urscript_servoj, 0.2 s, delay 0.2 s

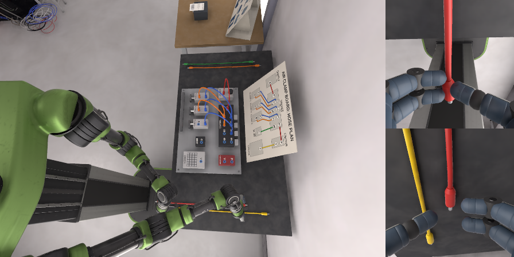R joints -26 32 52 -41 -82 -58, 675 -25 855, 33 9 -94, -12 99 6, 25, tips 0 -21 130, 12 20 131, -12 20 130. L joints -43 -13 107 41 -86 133, 214 -31 844, -34 9 -94, -14 -99 -5, 4, tips 0 9 128, 12 -12 130, -12 -12 132. Torso joints 700. Base. Camera 530 10 2014, -12 33 -94, 99 5 -11
servoj([-0.4476, 0.5554, 0.9063, -0.7226, -1.4342, -1.0095]) # right
rq_move(205) # right
set_thumb([0.000, -0.021, 0.130]) # right
set_index([0.012, 0.020, 0.131]) # right
set_middle([-0.012, 0.020, 0.130]) # right
servoj([-0.7533, -0.2233, 1.8703, 0.7075, -1.4967, 2.3218]) # left
rq_move(247) # left
set_thumb([0.000, 0.009, 0.128]) # left
set_index([0.012, -0.012, 0.130]) # left
set_middle([-0.012, -0.012, 0.132]) # left
set_torso([0.700])
set_base([0.000, 0.000, 0.0000])

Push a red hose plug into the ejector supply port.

servoj([-0.4543, 0.5863, 0.7831, -0.7341, -1.3715, -0.9551]) # right
set_thumb([0.000, -0.022, 0.130]) # right
rq_move(255) # left
set_thumb([0.000, 0.001, 0.124]) # left
set_index([0.012, -0.005, 0.126]) # left
set_middle([-0.012, -0.002, 0.126]) # left
set_base([0.000, 0.000, -0.0002])
